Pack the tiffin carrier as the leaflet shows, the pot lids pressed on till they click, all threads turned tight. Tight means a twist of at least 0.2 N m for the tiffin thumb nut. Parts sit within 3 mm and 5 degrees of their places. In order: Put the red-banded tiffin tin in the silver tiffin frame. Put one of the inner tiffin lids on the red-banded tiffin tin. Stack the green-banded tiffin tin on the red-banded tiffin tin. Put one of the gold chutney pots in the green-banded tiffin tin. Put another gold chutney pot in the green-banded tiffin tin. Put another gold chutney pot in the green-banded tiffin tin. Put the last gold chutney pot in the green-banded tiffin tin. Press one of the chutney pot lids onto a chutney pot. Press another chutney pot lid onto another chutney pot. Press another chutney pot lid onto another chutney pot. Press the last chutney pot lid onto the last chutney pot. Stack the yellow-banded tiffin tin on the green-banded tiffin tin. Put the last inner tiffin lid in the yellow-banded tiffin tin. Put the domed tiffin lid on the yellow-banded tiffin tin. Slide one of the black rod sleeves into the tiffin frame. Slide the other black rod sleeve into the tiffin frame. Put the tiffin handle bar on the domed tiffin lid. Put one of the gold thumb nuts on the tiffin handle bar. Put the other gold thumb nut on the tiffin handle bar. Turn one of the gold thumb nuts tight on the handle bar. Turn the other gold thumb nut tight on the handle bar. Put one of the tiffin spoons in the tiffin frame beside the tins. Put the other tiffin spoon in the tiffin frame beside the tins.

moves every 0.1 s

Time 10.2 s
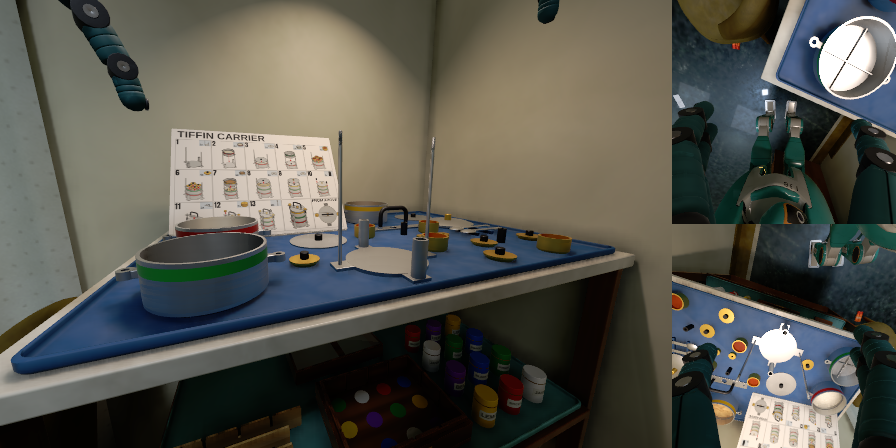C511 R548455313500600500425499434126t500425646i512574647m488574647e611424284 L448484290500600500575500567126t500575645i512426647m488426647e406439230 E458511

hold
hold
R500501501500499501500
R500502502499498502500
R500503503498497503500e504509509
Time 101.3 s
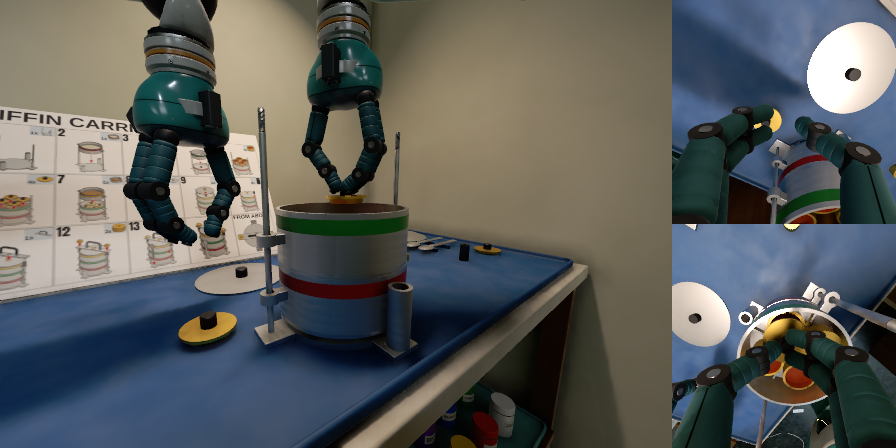C510 R507501326500600500592499460002t500489644i512509646m488508646e580443314 L465513315499600500541500591020t500519646i512482647m488481646e411444265 E478509

hold
R501504500500500501500
R501509501500500502500
R500513501
R500513501
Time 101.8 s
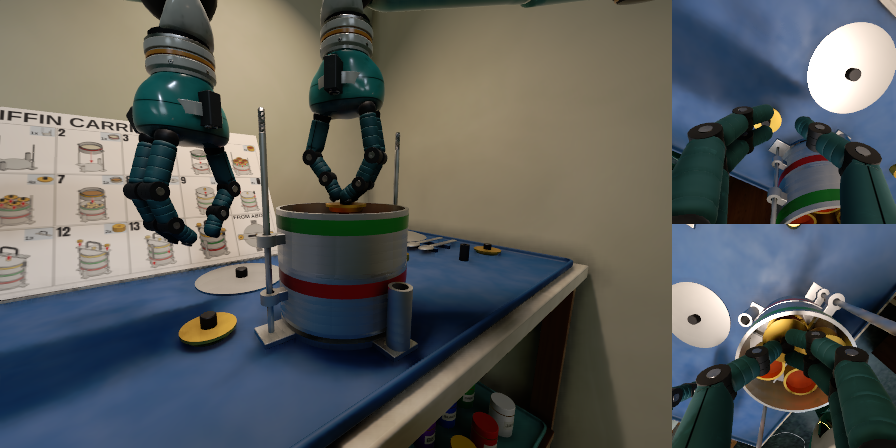C510 R507503326499600500592501460002t500489644i512509646m488508646e581445314 L465513315499600500541500591020t500519646i512482647m488481646e411444265 E478509

R500511500
R500509500
R500508500
R500508500
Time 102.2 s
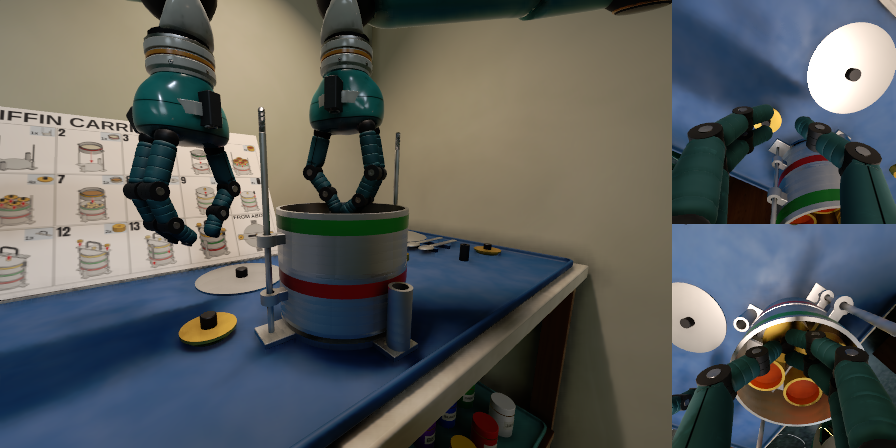C510 R507508327499600500592501460002t500490644i512509646m488508646e581447315 L465513315499600500541500591020t500519646i512482647m488481646e411444265 E478509

R500508500
R500509500
R500509500
hold
R500505500
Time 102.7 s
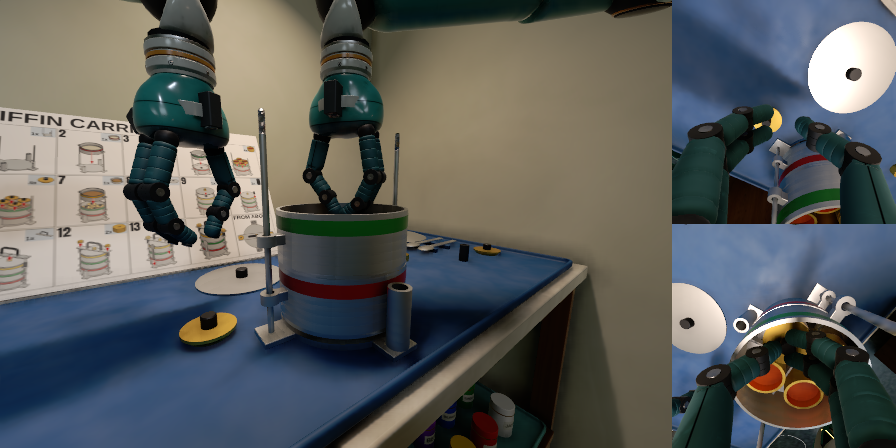C510 R507509327499600501592502460002t500490644i512509646m488507645e581447315 L465513315499600500541500591020t500519646i512482647m488481646e411444265 E478509

R500502500
R500501500
hold
hold
R501505500
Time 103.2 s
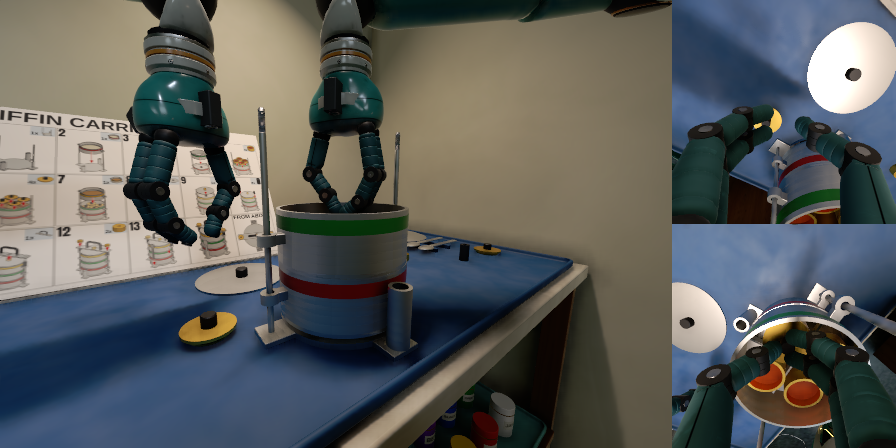C510 R507509327499600500592501460002t500490644i512510646m488507646e581447315 L465513315499600500541500591020t500519646i512482647m488481646e411444265 E478509

R501509500
R501511500
R500513500499500499500
R500515500
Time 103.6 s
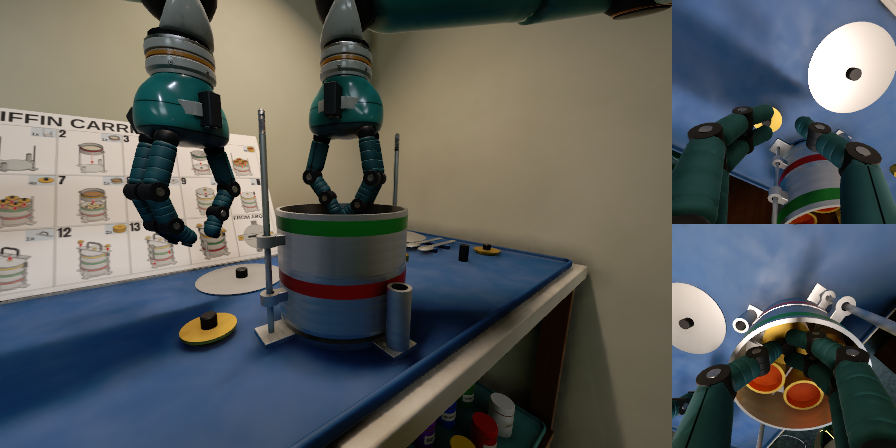C510 R507509327499600501592501460001t500490644i512509645m488507645e581447316 L465513315499600500541500591020t500519646i512482647m488481646e411444265 E478509

R500515500
R501515500
R501516500
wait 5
R501516500498500499500
hold
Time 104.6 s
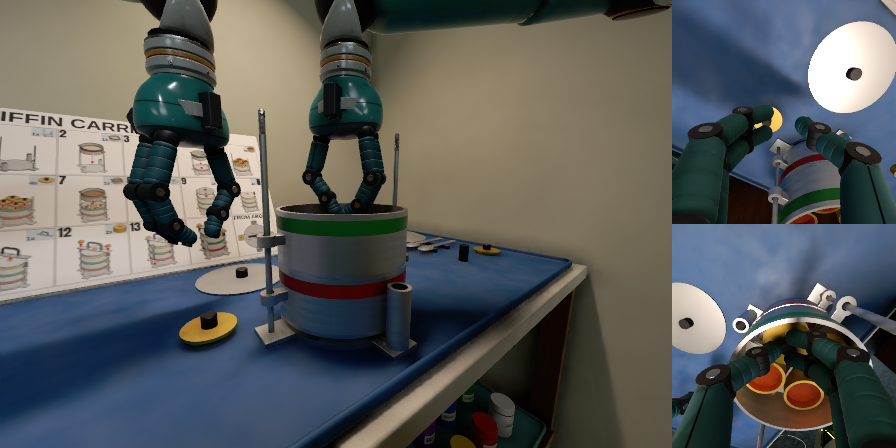C510 R507509327499600500592501460001t500490644i512509645m488507645e581448316 L465513315499600500541500591020t500519646i512482647m488481646e411444265 E478509

hold
R501512500
R501508500
R501507500
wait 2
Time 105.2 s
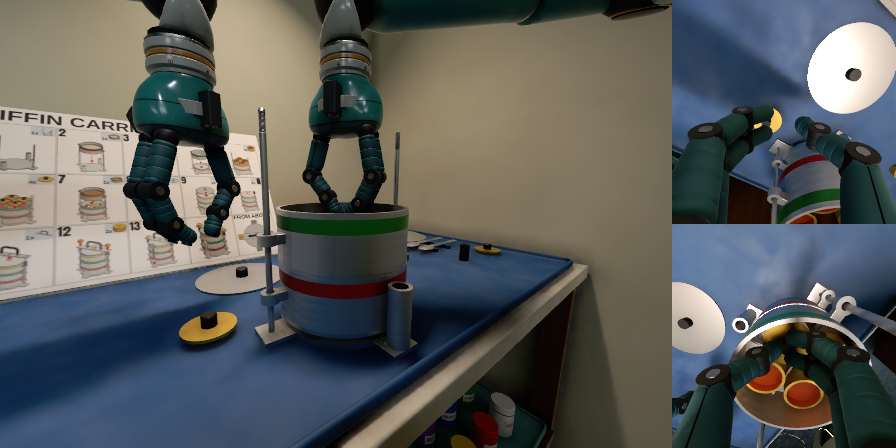C510 R507509327499600500592501460001t500490644i512510645m488507645e581447315 L465513315499600500541500591020t500519646i512482647m488481646e411444265 E478509

hold
R501504500499500499500t500510496i500491497m500492497
R501502500t500503499i500497499m500497499
R500502500t500499500i500501500m500501500
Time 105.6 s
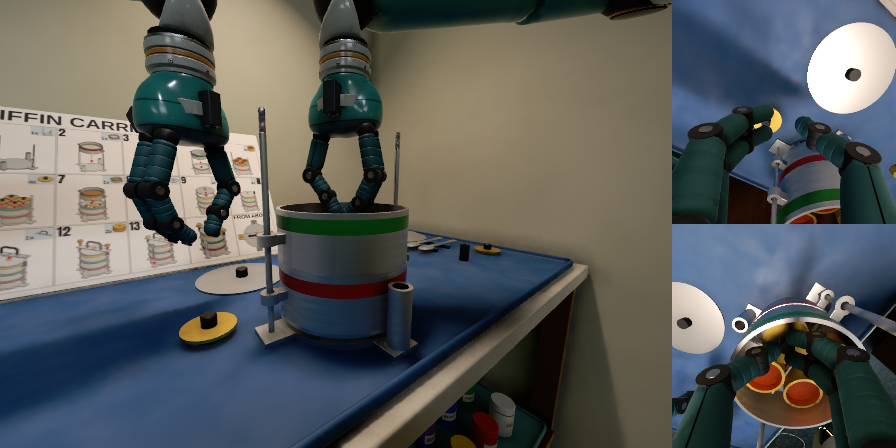C510 R507509326500600499592500460003t500489644i512510646m488508646e580447315 L465513315499600500541500591020t500519646i512482647m488481646e411444265 E478509

R500501500t500498500i500502500m500502500
R501500500t500497500i500503500m500503500
R501497500i500503500m500503500
R500485501500501500500m500503500
R499473502500504500500i500502500m500503500
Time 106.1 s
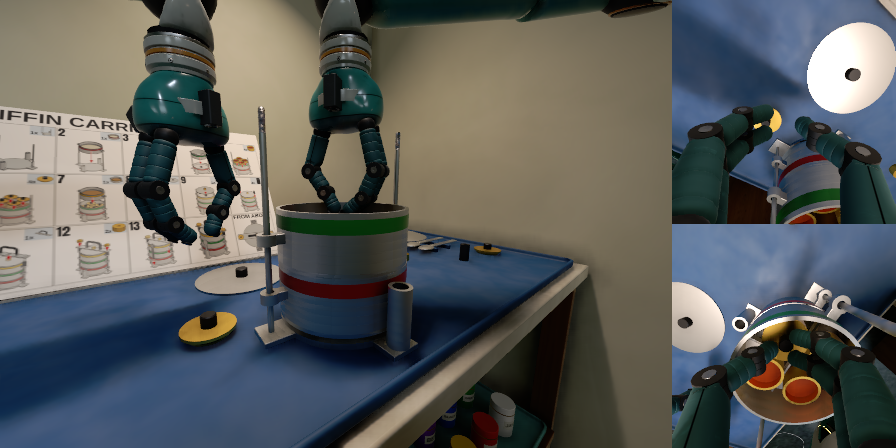C510 R507508326500600499592499460009t500486644i512513646m488511646e580446315 L465513315499600500541500591020t500519646i512482647m488481646e411444265 E478509

R499468504500509500500t500499500m500504500
R500469509500515500500t500496501i500504501m500506501
R503471519500518500500t500495501
R509475527500518499500i500503501m500504501
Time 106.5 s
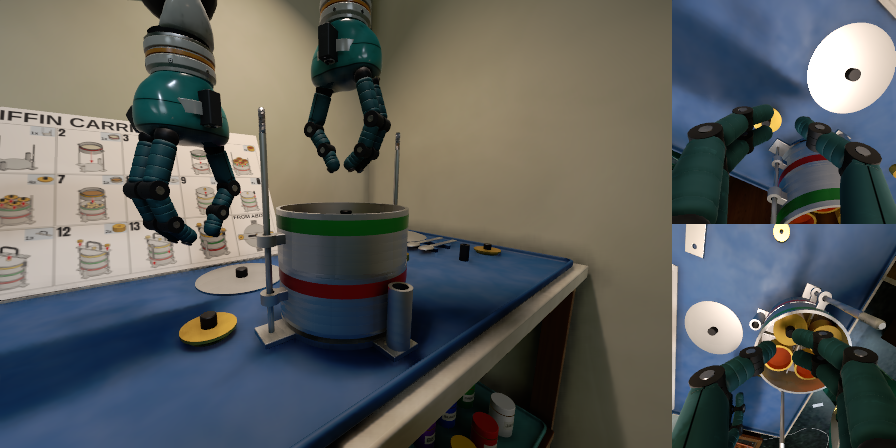C510 R507493331499600499582500443016t500483645i512516646m488516646e579441314 L465513315499600500541500591020t500519646i512482647m488481646e411444265 E478509

R519484532500518499500
R528493534500518500500i500501500e514498495
R536502532500518500500i500501500
R542507529500517499500
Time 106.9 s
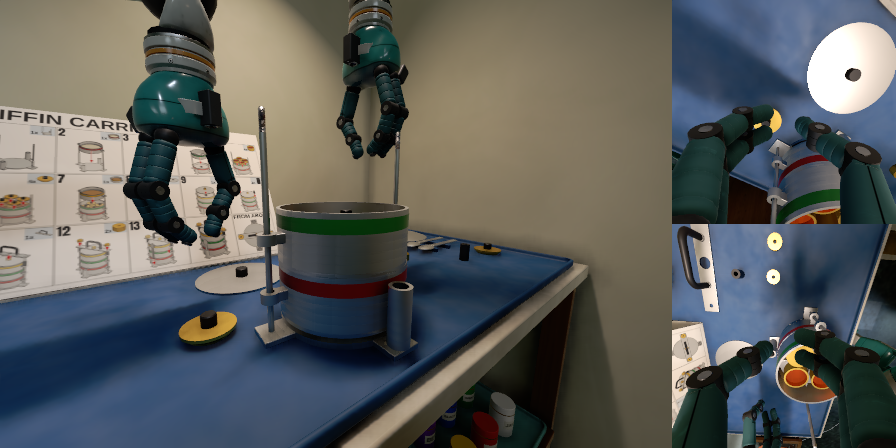C510 R519488345500600499564499423020t500481645i512518647m488518647e584441312 L465513315499600500541500591020t500519646i512482647m488481646e411444265 E478509

R544513526500517499500
R544515524500517500500
R544517522500516500500
R544518522501516499500
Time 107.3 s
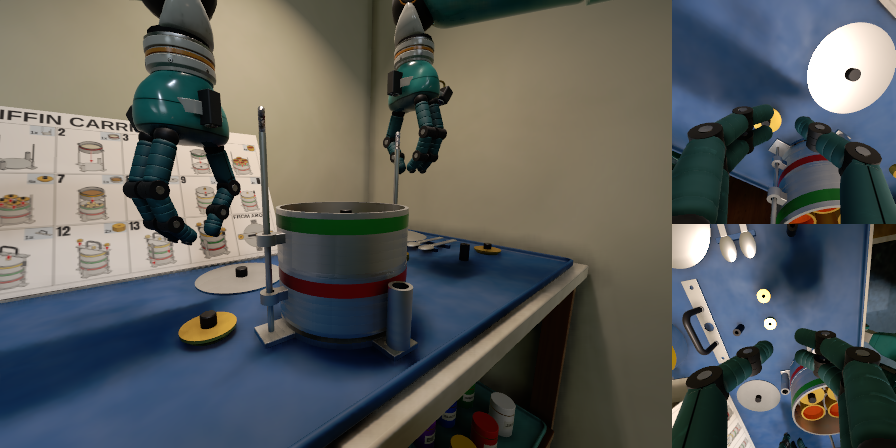C510 R538494355500600498543498410020t500481645i512518647m488518647e595445309 L465513315499600500541500591020t500519646i512482647m488481646e411444265 E478509

R544520521501517499500e519506492
R544520521500518500500e517505492
R544520521500518500500
R544521521500518499500
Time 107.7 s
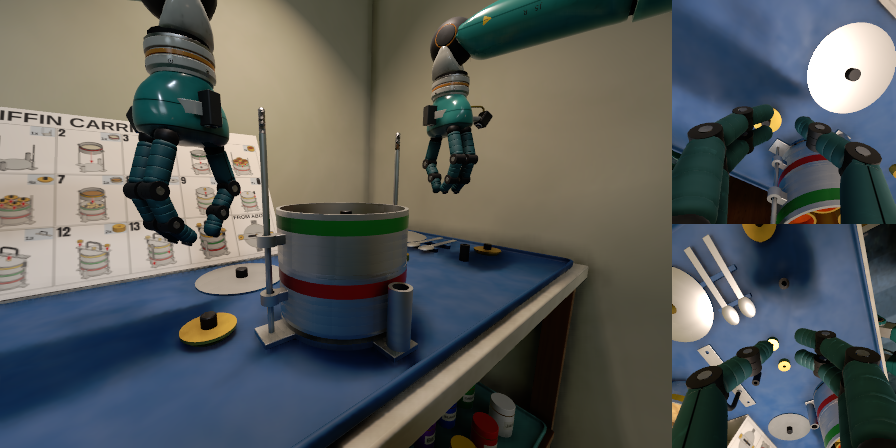C510 R558503363500600498518498402020t500481645i512518647m488518647e603448305 L465513315499600500541500591020t500519646i512482647m488481646e411444265 E478509

R543521521501518499500
R543521521501518499500
R543521520500517500500
R542520520500517500500
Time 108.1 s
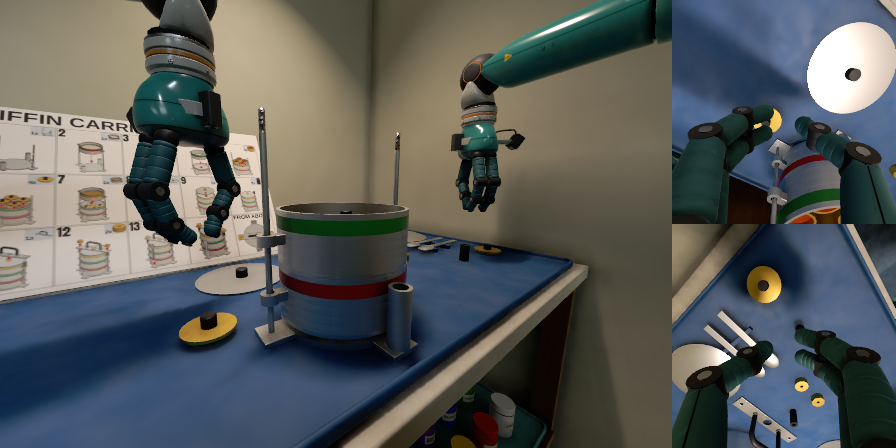C510 R577512372501600498491498400020t500481645i512518647m488518647e606452305 L465513315499600500541500591020t500519646i512482647m488481646e411444265 E478509

R535517517501514500500
R526513513501511499500
R514507507
hold
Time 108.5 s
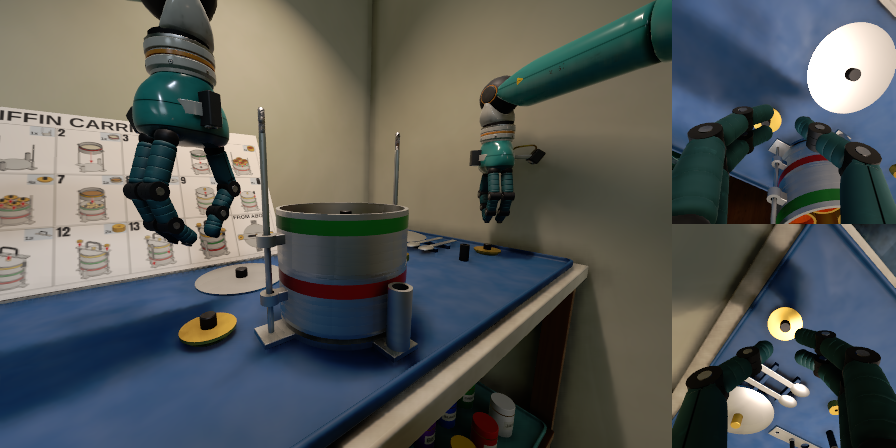C510 R589517377501600499475499403020t500481645i512518647m488518647e605455306 L465513315499600500541500591020t500519646i512482647m488481646e411444265 E478509

R500500500500500500500
hold
hold
R499514500
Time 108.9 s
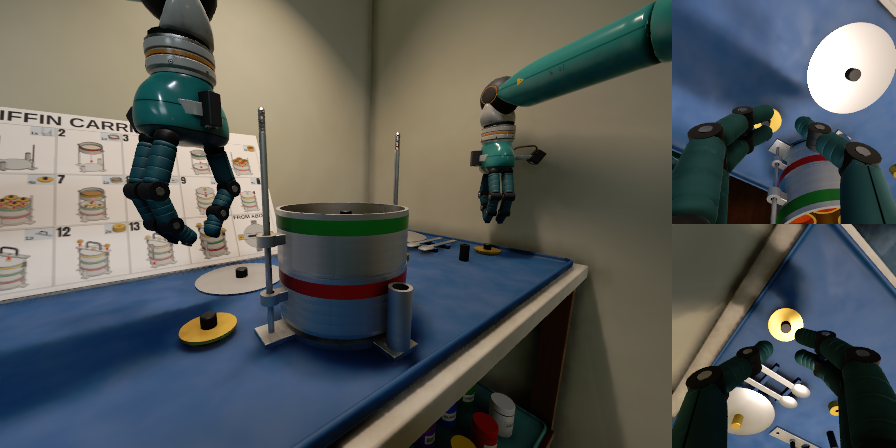C510 R589518377501600499475499403020t500481645i512518647m488518647e605455306 L465513315499600500541500591020t500519646i512482647m488481646e411444265 E478509

R499527500501500501500
R499530499
R500525499e501504501
R500519500
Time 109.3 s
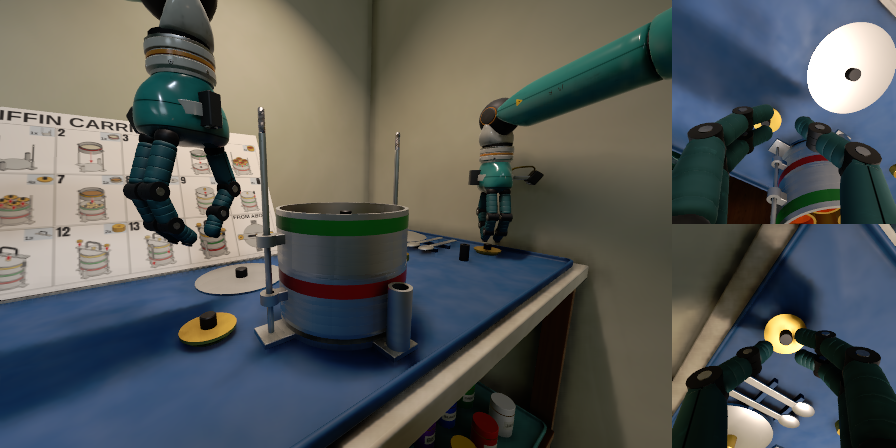C510 R588529377500600500475500403020t500481645i512518647m488518647e606458306 L465513315499600500541500591020t500519646i512482647m488481646e411444265 E478509

R500513500
R500507500
hold
R500500500
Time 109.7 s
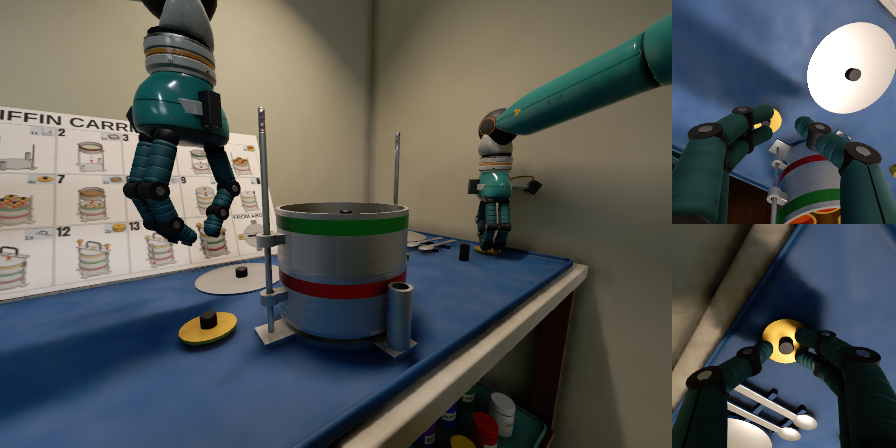C510 R588532377500600500475500403020t500481645i512518647m488518647e606459306 L465513315499600500541500591020t500519646i512482647m488481646e411444265 E478509

Rt500505500i500495500m500495500
hold
Rt500505500i500495500m500495500
Rt500505500i500495500m500495500
Rt500505500i500495500m500495500
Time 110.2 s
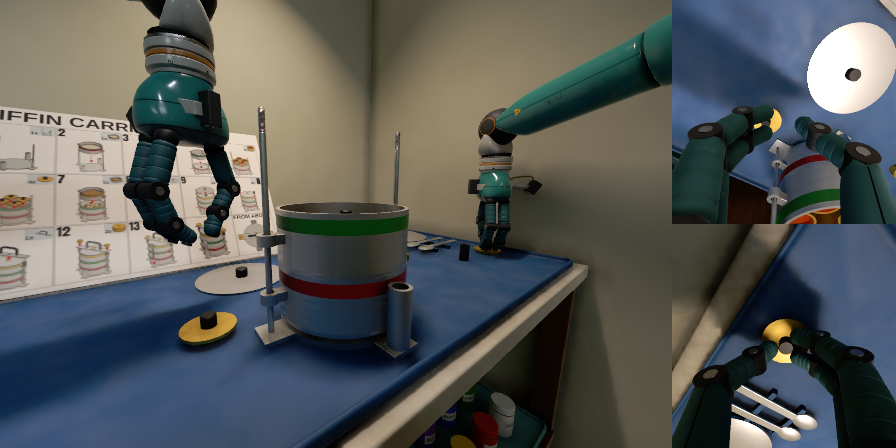C510 R588532377500600500475500403010t500486645i512513647m488513647e606459306 L465513315499600500541500591020t500519646i512482647m488481646e411444265 E478509

Rt500505500i500495500m500495500
Rt500500499i500499500m500495500
Rt500502499i500498499m500499499
Rt500508497i500494498m500496498
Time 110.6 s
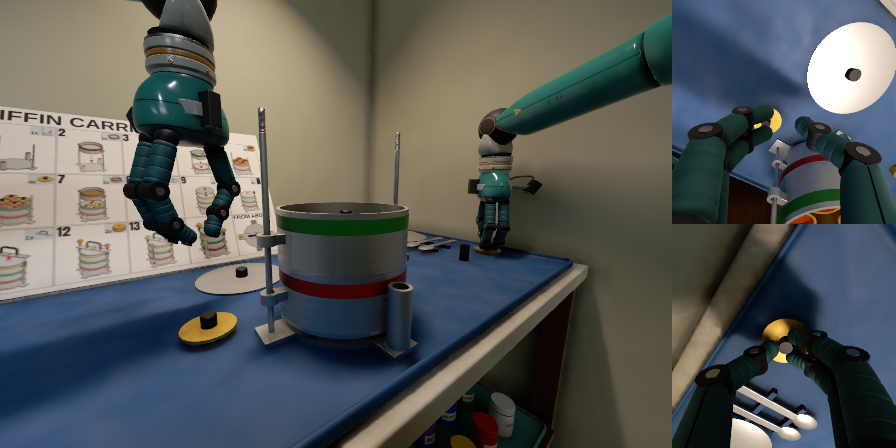C510 R588532377500600500475500403006t500487646i512512647m488509647e606459306 L465513315499600500541500591020t500519646i512482647m488481646e411444265 E478509

Rt500514494i500490496m500492496
Rt500518492i500486494m500488495
hold
hold
hold
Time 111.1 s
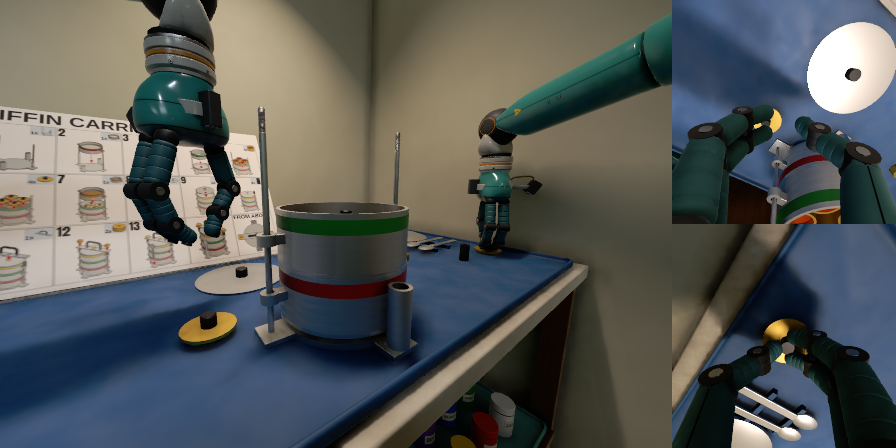C510 R588532377500600500475500403002t500490645i512511647m488508646e606459306 L465513315499600500541500591020t500519646i512482647m488481646e411444265 E478509

R499486499
R495472498500499500500
R485464494500498500500
R473465488500497500500
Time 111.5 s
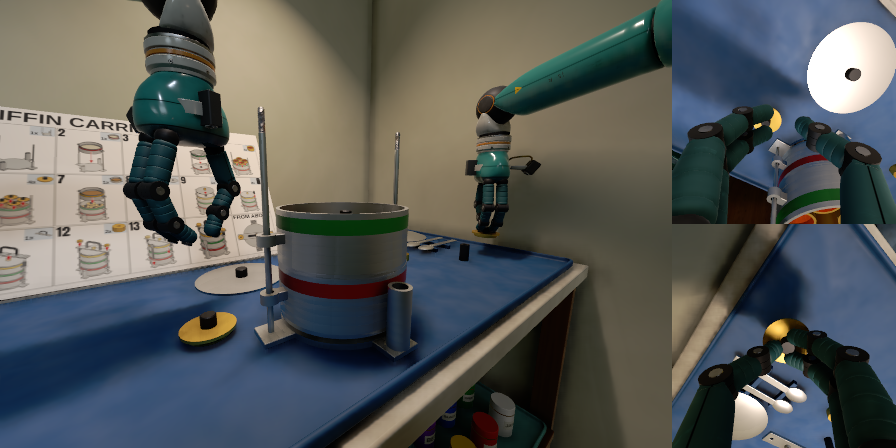C510 R584521375500600500477500403002t500490645i512511647m488507646e606456305 L465513315499600500541500591020t500519646i512482647m488481646e411444265 E478509

R464467484500497500500
R459471481500497500500
R456475479500497500500
R454477478500496500500
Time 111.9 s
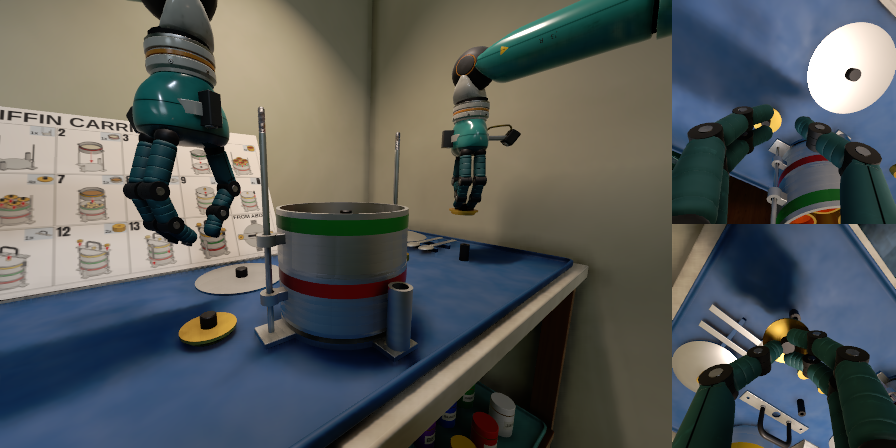C510 R566509367500600500482500402002t500490645i512511647m488507646e606451304 L465513315499600500541500591020t500519646i512482647m488481646e411444265 E478509

R453479478499496500500e488489504
R453481478499496500500e485487505
R453482477499496500500
R453482477500496500500
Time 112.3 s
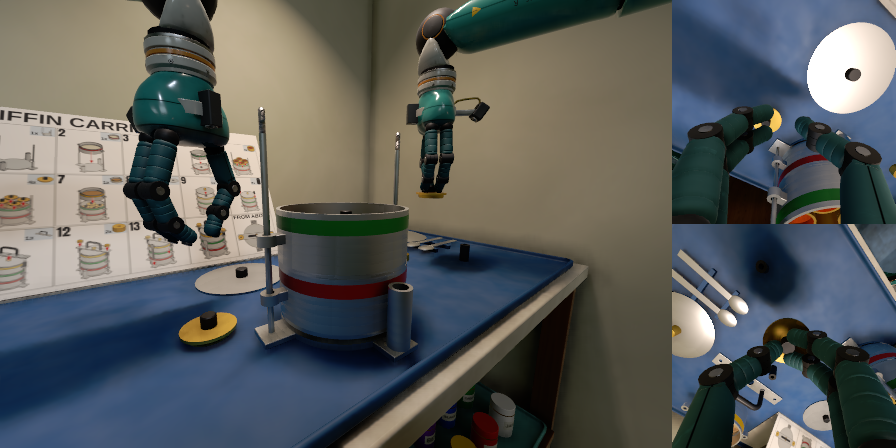C510 R545500358500600500488500401001t500490645i512511647m488506646e600446306 L465513315499600500541500591020t500519646i512482647m488481646e411444265 E478509

R453482477500496501500
R454481477499497501500
R454483474499497500500
R455485472500496500500
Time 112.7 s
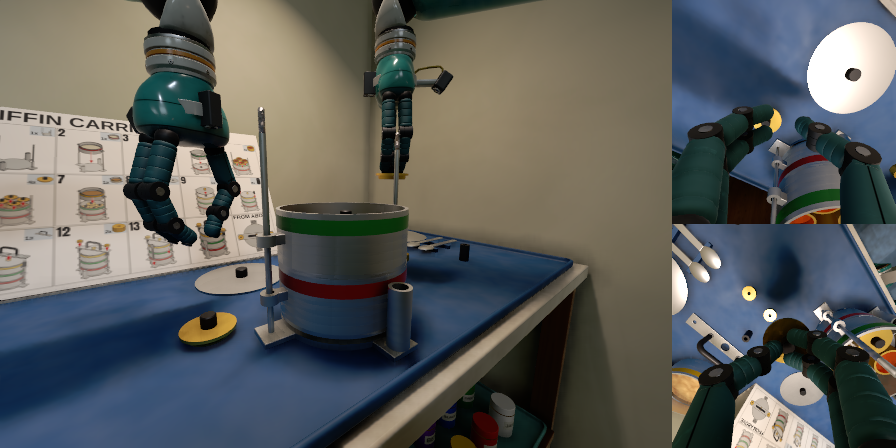C510 R525493348500600500493500400001t500490645i512511647m488506646e590442310 L465513315499600500541500591020t500519646i512482647m488481646e411444265 E478509

R457489468500496500500e475489505
R459493465500497500500e477489503
R461499461499497500500e476493504
R463505460499496500500e477496504
